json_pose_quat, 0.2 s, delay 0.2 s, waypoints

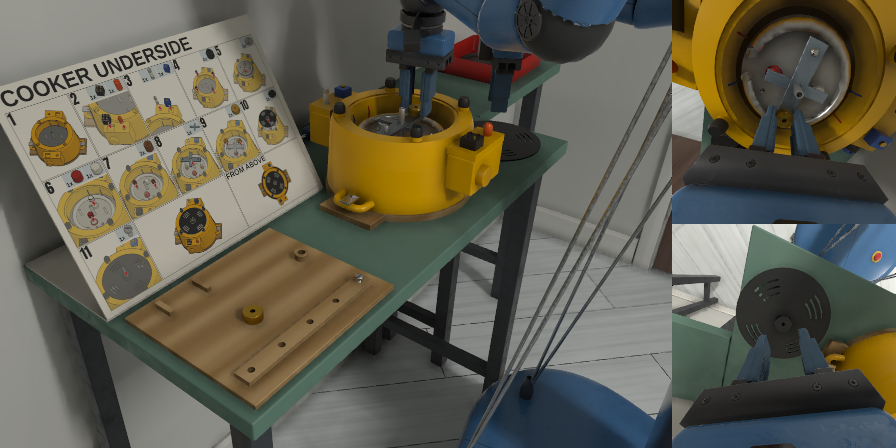R 320 -292 75, 0 0 -100, -34 94 0, 42. L 411 -96 119, 0 0 -100, 100 0 0, 23. Base. Camera 88 840 520, 38 -75 -54, -89 -45 0
{"right": {"position": [0.320, -0.292, 0.075], "rotation": [0.001, -0.172, 0.985, -0.001], "gripper": 0.042}, "left": {"position": [0.411, -0.096, 0.119], "rotation": [0.001, 0.707, 0.708, 0.001], "gripper": 0.023}, "base": [0.000, 0.000, 0.000]}

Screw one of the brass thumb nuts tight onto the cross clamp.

{"left": {"rotation": [-0.003, 0.952, 0.306, 0.001], "gripper": 0.015}, "base": [0.001, -0.001, -0.001]}
